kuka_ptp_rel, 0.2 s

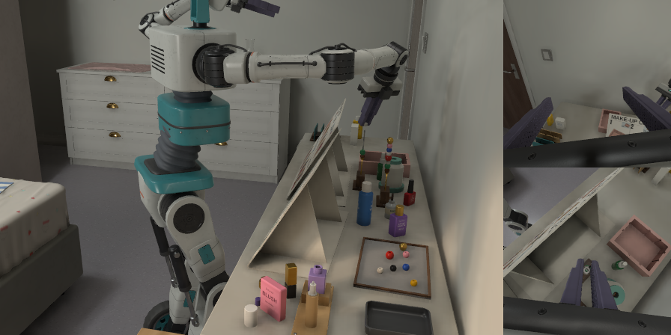R joints 94 39 -93 67 -63 79 -64, 577 -185 237, 0 45 -89, 100 -2 -1, 13. L joints 24 98 23 133 93 -53 -135, 444 255 570, 89 -35 -29, -32 -94 14, 128. Torso joints 381. Base. Camera -429 -1552 640, 38 87 -33, 92 -40 1

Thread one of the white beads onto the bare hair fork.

R: PTP_REL {A1 -0.89, A2 -1.82, A3 -0.06, A4 -1.48, A5 -0.30, A6 -0.88, A7 -0.02}
R: GRIP(0.4)
L: PTP_REL {A1 0.03, A2 -0.05, A3 -0.01, A4 0.01, A5 -0.02, A6 -0.04, A7 -0.01}
